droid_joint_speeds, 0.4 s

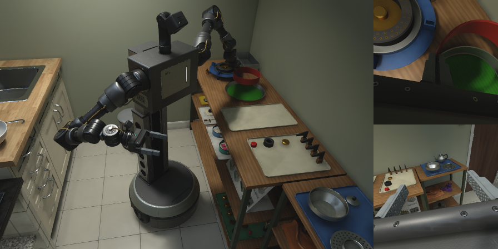R joints -29 52 50 142 -39 3 -108, 413 -364 328, 83 56 -7, 56 -82 14, 110. L joints 50 131 -107 118 -29 -37 -11, 9 779 136, -7 64 -77, 99 11 0, 4. Torso joints 757. Base. Camera 1031 -878 1061, -53 58 -62, 72 69 2

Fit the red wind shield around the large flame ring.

[0.00, 0.00, 0.00, 0.00, 0.00, 0.00, 0.00, 0.00, 0.02, 0.18, -0.23, -0.26, -0.11, 0.25, 0.35, 1.00, 0.000, 0.000, 0.000, 0.000]
